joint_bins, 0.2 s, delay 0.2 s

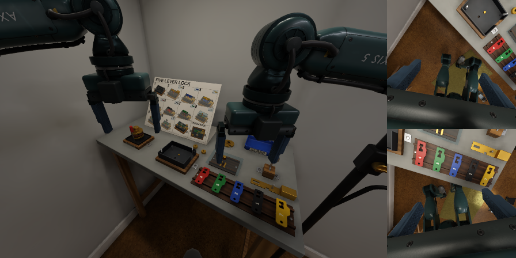R joints 121 39 -88 117 -59 98 -99, 331 -120 201, 0 0 -100, 0 -100 0, 110. L joints 133 38 -102 102 -54 98 -117, 390 147 244, 0 0 -100, 0 -100 0, 110. Torso joints 314. Base. Head 0 32. Camera 119 0 405, 85 -1 -52, -1 -100 0

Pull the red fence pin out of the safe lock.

128 128 128 128 128 128 128 255 128 128 128 128 128 128 128 255 128 164 151 106 128 128
